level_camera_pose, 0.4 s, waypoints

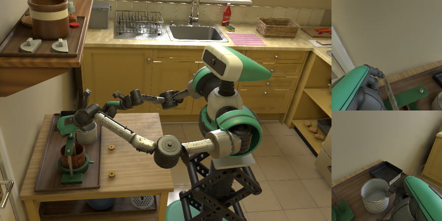R -241 926 1262, -46 82 -33, -59 -1 81, 30, tips 15 16 124, 15 78 126, 6 44 74, -10 40 66, -21 40 60. L -352 845 1066, -7 87 49, 99 0 14, 72, tips 15 12 123, 15 -105 124, 6 -44 74, -10 -40 66, -21 -39 60. Base. Camera 1078, 4 56 83, 100 -8 0
R440732566454582467441499581030t500500500i500500500m500500500r500500500l500500500 L412711517493587549599500514072t500500500i500500500m500500500r500500500l500500500 B500500500

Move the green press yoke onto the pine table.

R440731566454582467441499581031t500499501m500500499 L412713517493586550599500514071t500499500m500500499
